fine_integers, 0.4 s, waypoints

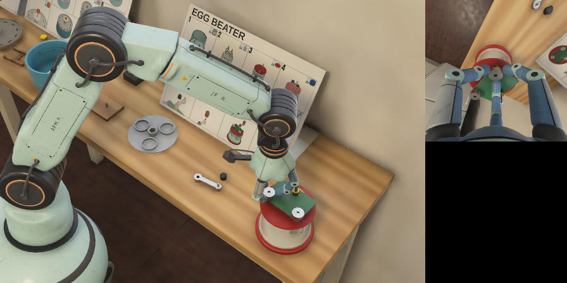R 288 -392 143, 1 0 -100, 100 8 1, 27, tips 0 -21 145, 18 12 145, -18 11 144. Base. Camera -356 -758 1170, 50 41 -76, 63 -78 0
28844,-39203,14267,21210,23067,24,2662,0,-2120,14470,1808,1154,14471,-1821,1103,14413,0,0,0

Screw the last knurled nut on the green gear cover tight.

28832,-39249,14254,9732,29823,-12,2546,0,-2161,14441,1711,1145,14426,-1729,1008,14397,-4,8,0
